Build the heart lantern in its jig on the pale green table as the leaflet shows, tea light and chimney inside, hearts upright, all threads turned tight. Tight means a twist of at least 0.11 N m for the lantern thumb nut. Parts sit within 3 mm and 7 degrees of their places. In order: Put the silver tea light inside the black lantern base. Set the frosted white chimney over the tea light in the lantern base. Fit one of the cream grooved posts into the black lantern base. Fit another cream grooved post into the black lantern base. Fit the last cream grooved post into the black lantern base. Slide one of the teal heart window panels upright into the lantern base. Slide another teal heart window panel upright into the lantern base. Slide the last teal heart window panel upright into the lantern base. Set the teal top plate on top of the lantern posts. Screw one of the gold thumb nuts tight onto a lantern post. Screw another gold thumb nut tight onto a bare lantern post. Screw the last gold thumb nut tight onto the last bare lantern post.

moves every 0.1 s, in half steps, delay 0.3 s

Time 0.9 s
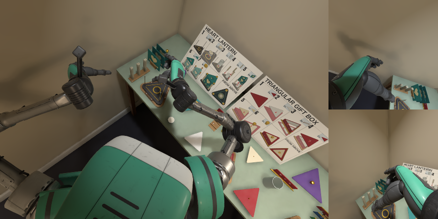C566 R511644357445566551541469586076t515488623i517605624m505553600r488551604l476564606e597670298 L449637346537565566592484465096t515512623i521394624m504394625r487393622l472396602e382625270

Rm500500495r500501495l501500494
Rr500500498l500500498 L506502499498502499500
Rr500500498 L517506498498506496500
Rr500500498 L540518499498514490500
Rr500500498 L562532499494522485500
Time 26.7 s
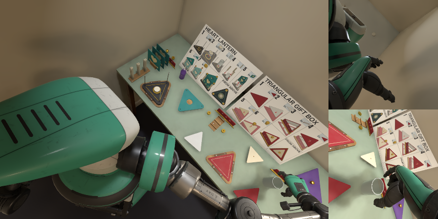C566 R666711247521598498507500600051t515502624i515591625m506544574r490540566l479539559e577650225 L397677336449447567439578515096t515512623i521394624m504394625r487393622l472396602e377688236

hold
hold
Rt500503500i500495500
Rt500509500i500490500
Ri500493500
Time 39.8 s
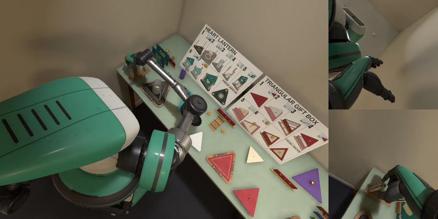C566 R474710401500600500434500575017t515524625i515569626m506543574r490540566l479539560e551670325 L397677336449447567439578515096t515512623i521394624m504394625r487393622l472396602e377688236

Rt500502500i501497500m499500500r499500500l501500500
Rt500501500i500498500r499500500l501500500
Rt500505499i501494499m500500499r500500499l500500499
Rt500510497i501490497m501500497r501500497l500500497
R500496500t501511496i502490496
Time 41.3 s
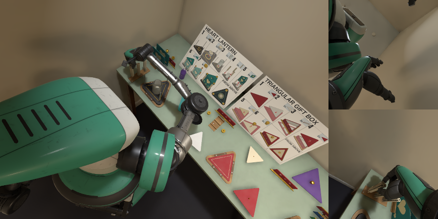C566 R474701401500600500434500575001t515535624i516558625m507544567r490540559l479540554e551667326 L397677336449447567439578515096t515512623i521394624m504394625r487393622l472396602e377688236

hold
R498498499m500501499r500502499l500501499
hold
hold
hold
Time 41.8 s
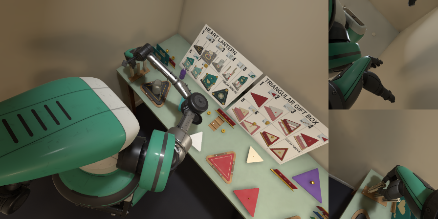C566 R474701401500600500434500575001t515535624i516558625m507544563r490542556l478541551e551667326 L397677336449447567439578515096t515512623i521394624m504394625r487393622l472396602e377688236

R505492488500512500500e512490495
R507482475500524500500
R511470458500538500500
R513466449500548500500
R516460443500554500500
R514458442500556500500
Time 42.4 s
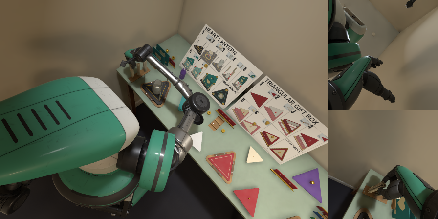C566 R474699399500600500441500580001t515535624i516558625m507545563r490543556l478542550e553665325 L397677337449447567439578515096t515512623i521394624m504394625r487393622l472396602e377688236

R516458443498558499500
R517458444498558499500
R520460447498558499500e494474511
R525462451500556497500e493470512
R532464454498556496500e493458512
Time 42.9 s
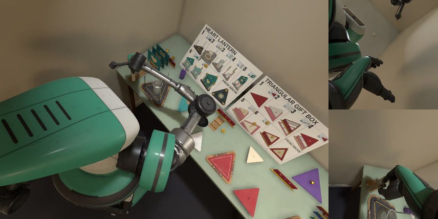C566 R478690384499600501483499599001t515535624i516558625m507545563r490543556l478542550e558662322 L397677336449446567439578515096t515512623i521394624m504394625r487393622l472396602e377688236

R535466457497556497500e498444509
R540466463498558499500e502432504
R545468467498558499500e504434498
R550470471497558497500e506426492
R554472475497558497500e510410482
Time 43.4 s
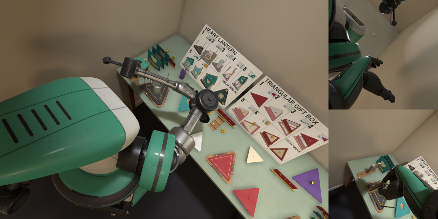C566 R485680372499600501533499594001t515535624i516558625m507545563r490543556l478542550e557653324 L397677336449447567439578515096t515512623i521394624m504394625r487393622l472396602e377688236

R559474478500558497500e512406473
R564474482500558497500e511412468 Le498498499
R564478482498556499500e509420464
R565480484498556499500e506432464
R561484485498554499500e504444467
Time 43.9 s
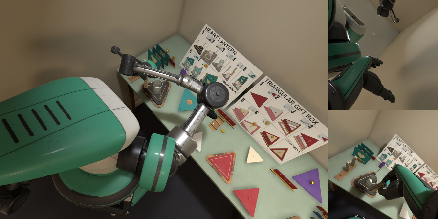C566 R498673365500600502575498566001t515535624i516558625m507545563r490543556l478542550e560633321 L397677336449447567439578515096t515512623i521394624m504394625r487393622l472396602e377688236

R555494486497550497500e500458474
R536510491498534499500e500470482
R518524494498516499500e494480492
R505522497e495488496
R500508500500502500500e497496500
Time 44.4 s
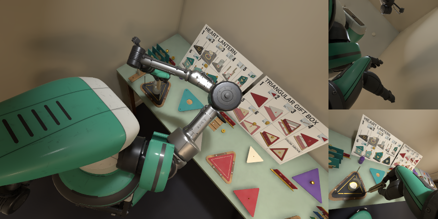C566 R514670361502600501597498524001t515535624i516558625m507545563r490543556l478542550e561618312 L397677336449447567439578515096t515512623i521394624m504394625r487393622l472396602e377688236

hold
R500500500500500500500
hold
R500504500
R498508499503500500500e495490496
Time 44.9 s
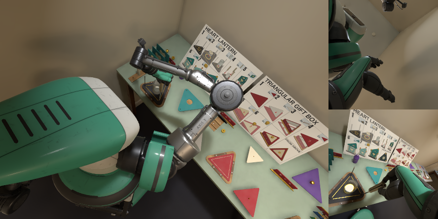C566 R516673360502600501599498516001t515535624i516558625m507545563r490543556l478542550e561615311 L397677336449447567439578515096t515512623i521394624m504394625r487393622l472396602e377688236

R498510499t502511496e495484493
R498508499503498500500e495484493
R498508499e495488496
R500512500e495488496
R500512500502500501500e493488496
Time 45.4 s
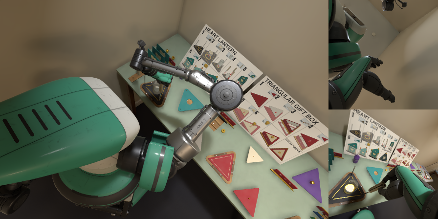C566 R516675360502600502599498516001t515535624i516558625m507545563r490543556l478542550e560613311 L397677336449447567439578515096t515512623i521394624m504394625r487393622l472396602e377688236

R500510500e493488496
R498510499e491488498
R500510500e490490500
hold
R500502500
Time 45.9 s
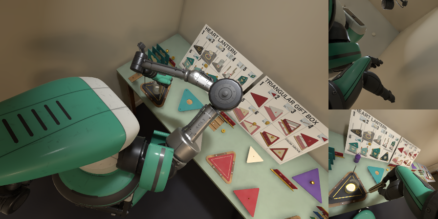C566 R516678360502600503599498517001t516535624i516558625m507545563r490543556l478542550e559610310 L397677336449447567439578515096t515512623i521394624m504394625r487393622l472396602e377688236

hold
hold
R500516500501498498500
R498532499
R498546499500496497500
R500548500
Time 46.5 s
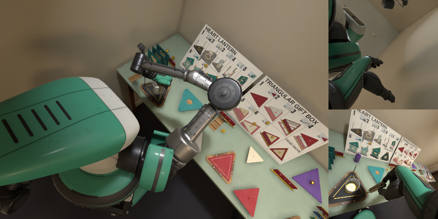C566 R516679360502600503598498517001t516535624i516558625m507545563r490543556l478542550e558609309 L397677336449447567439578515096t515512623i521394624m504394625r487393622l472396602e377688236

R500550500
R500552500
R500552500e493516518
R500552500e492514516
R500552500
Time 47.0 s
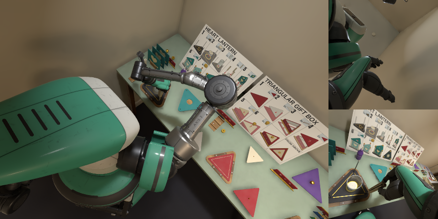C566 R516691360503600503598496519001t516535624i516558625m507545563r490543556l478542550e557613313 L397677336449447567439578515096t515512623i521394624m504394625r487393622l472396602e377688236

R500552500t501510497
R500542500
R498530499
R500514500
R500504500
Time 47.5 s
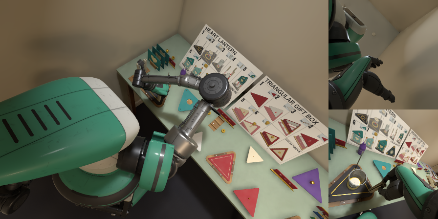C566 R516705360503600503598496519001t516535624i516558625m507545563r490543556l478542550e555618318 L397677336449447567439578515096t515512623i521394624m504394625r487393622l472396602e377688236

R500500500
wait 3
Rt500505499i501494498
Rt499500500i500499500
Rt500499500i500501500
Rt500499500i500502500
Rt501498500i500502500
Rt500497500i499503500
Rt500491500i499508500m500499504r500498504l500499503
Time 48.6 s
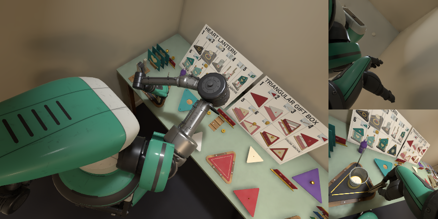C566 R516708360503600503598496519004t515534624i516560626m507545563r490543556l478542550e555620320 L397677336449447567439578515096t515512623i521394624m504394625r487393622l472396602e377688236

hold
Ri500506500m499499508r500498507l501498506
Rr500500504l500499503
Rr500500504l501498503
Rm500500502r500500502l501499503
R500488500m500500502r500500502
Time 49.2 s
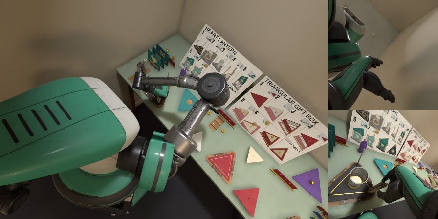C566 R516708360503600503598496519016t515525624i515568625m507544567r490541560l478541554e555620320 L397677336449447567439578515096t515512623i521394624m504394625r487393622l472396602e377688236

R500466500m500500502r500500502
R497446503500494500500m500500502l500500501
R493434512498484499500m500501502r500499501l500500501
R483440524495470496500e494468485
R475460537494456495500e487476494
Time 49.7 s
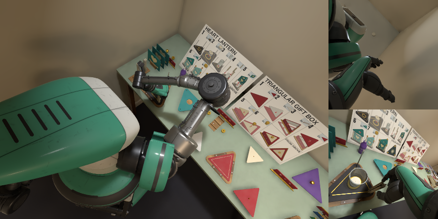C566 R516705360503600503598496519017t515524624i515570626m506543572r490541565l479539559e555619319 L397677337449447567439578515096t515512623i521394624m504394625r487393622l472396602e377688236

R470480543492448494500e486486501
R468488546492444494500
R469490547492444494500
R469492547494444495500
R468494546495444493500
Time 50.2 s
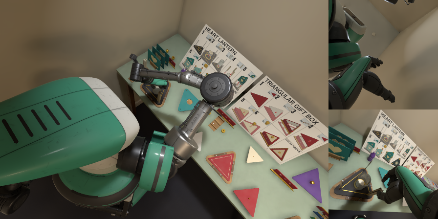C566 R511693366506600500588495547018t515524624i515570626m506544574r490540566l479539559e554613316 L397677336449447567439578515096t515512623i521394624m504394625r487393622l472396602e377688236

R466494545495444493500e495498503
R467496543495444493500e496498502
R469498544496444492500e496502505
R469502544496444492500e496508507
R468502546499444492500
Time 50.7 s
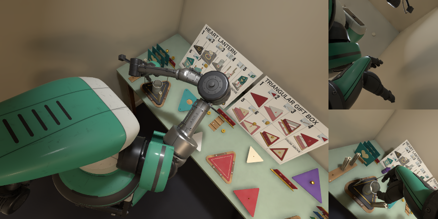C566 R503691378513599498555494584018t515524624i515570626m506544574r490540566l479539559e552613317 L397677336449447567439578515096t515512623i521394624m504394625r487393622l472396602e377688236

R469506544499444492500
R467506543499444492500
R467508543501444493500e497514510
R467510543502444491500e494512511
R469512542502444491500e493514512
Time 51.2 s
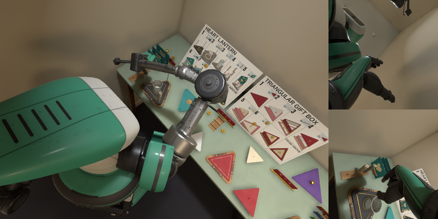C566 R495691390521598503507495600018t515524624i515570626m506544574r490540566l479539559e551615319 L397677336449447567439578515096t515512623i521394624m504394625r487393622l472396602e377688236

R470514543502444491500
R470516543502446491500
R470522540502448491500
R476528532502458494500
R488536518503476497500
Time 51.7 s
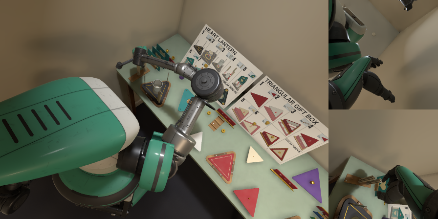C566 R487693402525596515459496591018t515524624i515570626m506544574r490540566l479539559e549619323 L397677336449447567439578515096t515512623i521394624m504394625r487393622l472396602e377688236

R495532506500490500500
R499518502
hold
hold
hold
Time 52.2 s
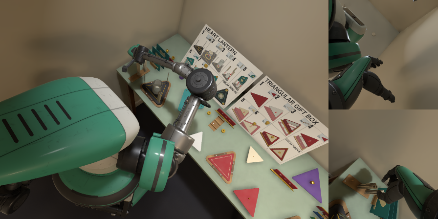C566 R482700409525594524434499575018t515524624i515570626m506544574r490540566l479539559e546625327 L397677337449447567439578515096t515512623i521394624m504394625r487393622l472396602e377688236

R501514498498502499500e492498504
R503528497
R501534496498502499500
R501534496
R500528500
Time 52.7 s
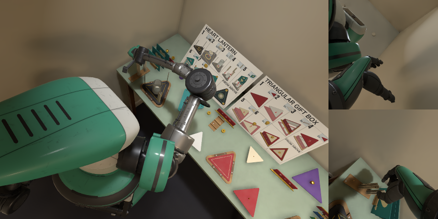C566 R482702409525594523434499575018t515524624i515570626m506544574r490540566l479539559e546626327 L397677336449446567439578515096t515512623i521394624m504394625r487393622l472396602e377688236

R500524500
R500514500
hold
hold
Rt500502500i500497500
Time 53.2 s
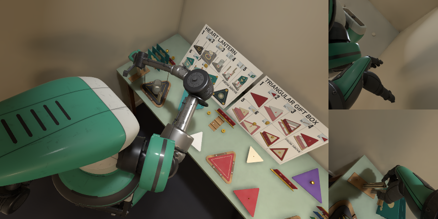C566 R482710408525594522434500575018t515524624i515570626m506544574r490540566l479539559e545629329 L397677336449447567439578515096t515512623i521394624m504394625r487393622l472396602e377688236

Rt500508500i500491500
Rt500511500i501487500
Rt500510500i500494500
Rt500503500i501494500
Rt500499500i500497499
Rt500503499i501491498m500500499r500500499l500500499
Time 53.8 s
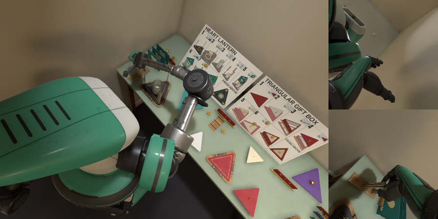C566 R483710408525594522434500575005t515532624i516560626m506544574r490540566l479539559e545630329 L397677336449447567439578515096t515512623i521394624m504394625r487393622l472396602e377688236

Rt500507498i501491497m500500497r500500497l501500497
R500496500t501507498i501494498
R500482500t501508498i501494498m500500497r500500497
R500466500t501508498m500500497r500500497l500500497
R500458500m500500497e501474493 Le500502500
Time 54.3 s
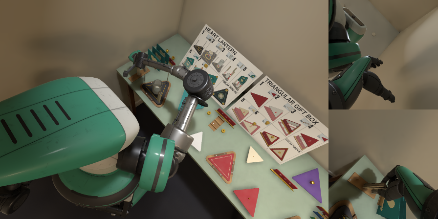C566 R483710408525594522434500575003t515533624i516557625m506544572r490540564l479539558e545630329 L397677336449447567439578515096t515512623i521394624m504394625r487393622l472396602e377688236

R500460500m500500497r500500497
R498476499i501493498m500500497r500501498l500501499
hold
Rm500500497l500501499
Rr499501499l500501499
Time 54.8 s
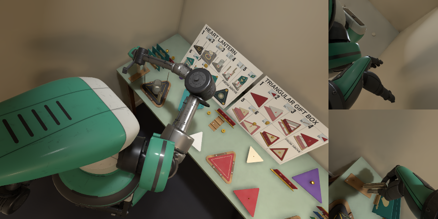C566 R483702408525594522434500575002t515533624i516557626m506544568r490540560l479539554e546626327 L397677336449447567439578515096t515512623i521394624m504394625r487393622l472396602e377688236

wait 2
R504492495500490500500
R506484489500476500500
R511474483500462500500
R512468479499452502500
R511466478499446502500r500501499
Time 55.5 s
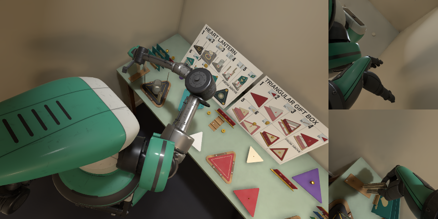C566 R483701408525594523433500574002t515533624i516557626m506544565r490541558l478541553e546625327 L397677336449447567439578515096t515512623i521394624m504394625r487393622l472396602e377688236

R512466479499444502500t501509497i502491497m500500499l500501499
R513466477499444502500t501510497i502490497r500501498
R513464477499444502500t501511496i502489496m500500498l500501499
R513466477499442502500t501511497i501488496e518534494
R512466479499442502500r500501499l500500499
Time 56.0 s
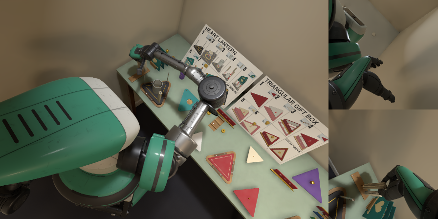C566 R485694403514594531409500541002t515534624i516557626m506545565r490542558l478541553e558629321 L397677336449446567439578515096t515512623i521394624m504394625r487393622l472396602e377688236

R512466479499442502500
R512468479497444500500
R512470479497444500500
R512470479497444500500e479506519
R512470479497442500500e474498520
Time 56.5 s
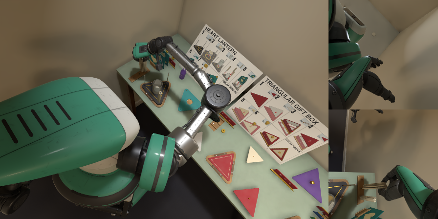C566 R487685398496594534400499491002t515534624i516557626m506545563r490543556l478542551e562638320 L397677336449447567439578515096t515512623i521394624m504394625r487393622l472396602e377688236

R512470479498442499500e469494522
R511470480500442500500e465494523
R511474480498444499500e461496525
R511474480497444500500e458494525
R511476480498444499500e456492526
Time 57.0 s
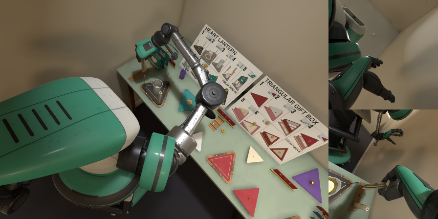C566 R490677392480594528417499444002t515534624i516557626m506545563r490543556l478542551e558639324 L397677336449447567439578515096t515512623i521394624m504394625r487393622l472396602e377688236

R511482480498446499500e457490524
R510490482498452499500e463490516
R507510488498468499500
R502524494498482499500i502490497
R501524498
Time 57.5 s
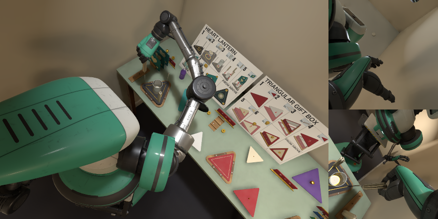C566 R492671387469594515453499412002t515534624i516557626m506545563r490543556l478542551e548638329 L397677336449447567439578515096t515512623i521394624m504394625r487393622l472396602e377688236

hold
hold
Rt501509497i501490496
R500500500t501508498i501491497
R502506501496502499500t501507498
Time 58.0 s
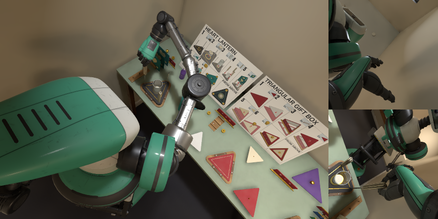C566 R493674385467594509468498405002t515534624i516557626m506545563r490543556l478542551e545639331 L397677337449447567439578515096t515512623i521394624m504394625r487393622l472396602e377688236

R502512501493504499500t501510497i501490497
R502510501t502511497
R500504500498502499500
R500498500t502509497
R500498500500500500500
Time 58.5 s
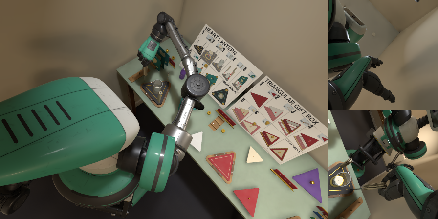C566 R494676385468594507466495406002t515534624i516557626m506545563r490543556l478542551e544640331 L397677336449447567439578515096t515512623i521394624m504394625r487393622l472396602e377688236

Rt501508498i502491497
Rt500508498
R499498502501494498500
R499498502503490500500t501510497
R499498502501492498500
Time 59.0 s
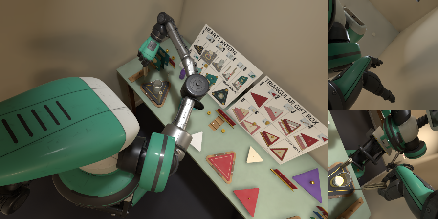C566 R494676385468595507466495406002t516534624i516557626m506544563r490543556l478542551e544640332 L397677336449447567439578515096t515512623i521394624m504394625r487393622l472396602e377688236

hold
hold
Ri501490496m500501500
hold
R500500497500504503500
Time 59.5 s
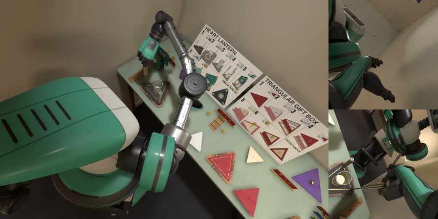C566 R494676386469595506471496405002t515534624i517557626m506544563r490543556l478542551e542640332 L397677336449447567439578515096t515512623i521394624m504394625r487393622l472396602e377688236

R500500497499510504500t501511496i501489496
hold
R501498498i502489496
hold
Rt501508498i501492498
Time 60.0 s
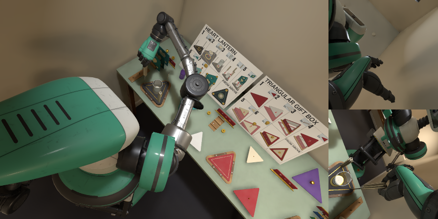C566 R494676386467594507467495406002t515534624i516557625m506545563r490543556l478542551e544640332 L397677336449447567439578515096t515512623i521394624m504394625r487393622l472396602e377688236

R500500500t501505499i501495499m500499501r500499501l501500501
R500502500500498500500m500499502r500499502l501499502
R500506500501494498500m500499503
R499510502r500499502
R499510502
R500510500
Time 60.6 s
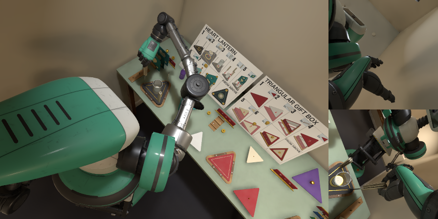C566 R494676385467594507467495406002t516534624i516558626m506545564r490542557l478541552e544641332 L397677336449447567439578515096t515512623i521394624m504394625r487393622l472396602e377688236

R501508498
R501508498
R500508500
R500506500
hold
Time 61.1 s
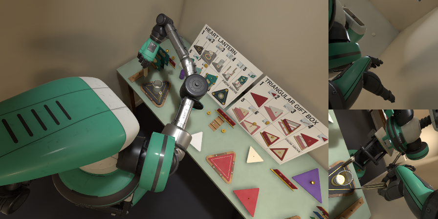C566 R494678386468594507469496405002t516533624i516558626m506544566r490541559l478541553e543642332 L397677336449447567439578515096t515512623i521394624m504394625r487393622l472396602e377688236

R500498500t501506499i501493498l500500501
hold
hold
Rr500501499l501500499
hold
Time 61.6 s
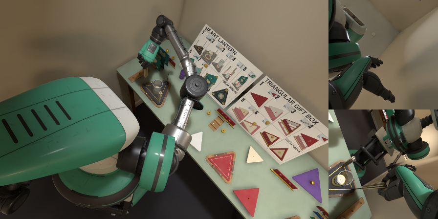C566 R494679386468594507469496405002t516533624i516558626m506544566r490541559l478541553e544642332 L397677336449447567439578515096t515512623i521394624m504394625r487393622l472396602e377688236

hold
R500514500501500498500i500494498
R498530499t500505498i500495498r500500501l500500501
R500542500m500500501r500499501
R500546500
R500550500t501506498i501494498
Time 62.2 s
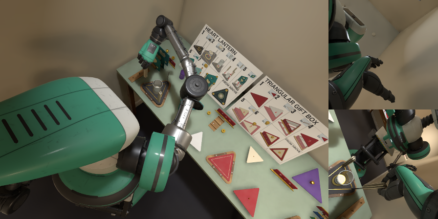C566 R494681386468595507469497405002t516533625i516557626m506544566r490542558l479541553e544642332 L397677336449447567439578515096t515512623i521394624m504394625r487393622l472396602e377688236

R501552498
R503554500501502498500t501507499i501493498m500500499e504518498
R502554501r500501499e501516498
R500552500l500500499
R500550500
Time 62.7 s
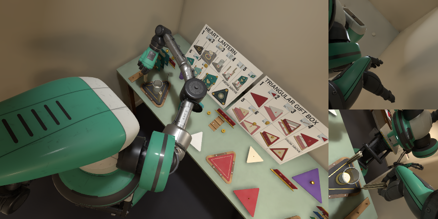C566 R494694386468595507469497405002t516533624i516557626m506544567r490541559l479541554e545648332 L397677336449447567439578515096t515512623i521394624m504394625r487393622l472396602e377688236

R500542500
R500530500
R501516498t500505498i501494498
Rl501500501
Rm500500501r500499501
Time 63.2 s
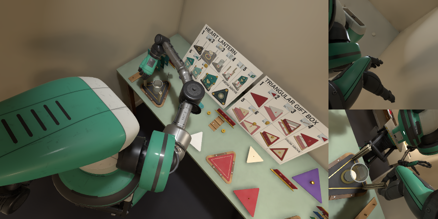C566 R494706386469595508468497405002t516534625i516558626m507544566r490542558l478541553e544654332 L397677336449447567439578515096t515512623i521394624m504394625r487393622l472396602e377688236

hold
Rt501505499i501495499
Rt500502500i500498500m500500499r500501499
Rt500499500i500501500m500500499
Rt500499500
Rt500498500i500502500
Rt500497500i499503500
Rt500494500i499508500m500500501r500499501
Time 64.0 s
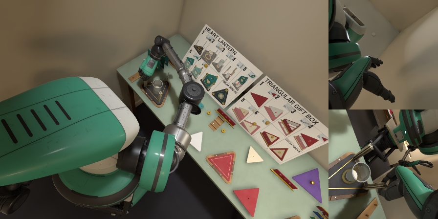C566 R494707386469595508468497405003t515533624i516558626m507544566r490542559l479540554e544655331 L397677336449447567439578515096t515512623i521394624m504394625r487393622l472396602e377688236

Rt500492500i499510499m500499503r500498503l500499502
Rt500495500m500499505r500499504
Ri500504500m500500505r500499505
Ri500501500m500500505r500500504l500500502
Rm500500502
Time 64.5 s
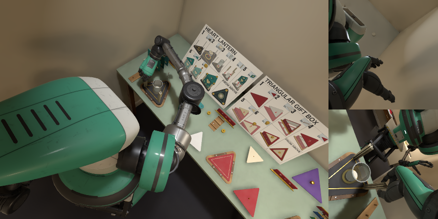C566 R494707386469595508468497405013t515527624i515565626m507544567r490541560l479540554e544655331 L397677336449447567439578515096t515512623i521394624m504394625r487393622l472396602e377688236

R500496500m499500502r500500502l500500502
R500478500m499500502l500500502
R499456502
R499440504500510500500e510470498
R500436510500522500500l500500501
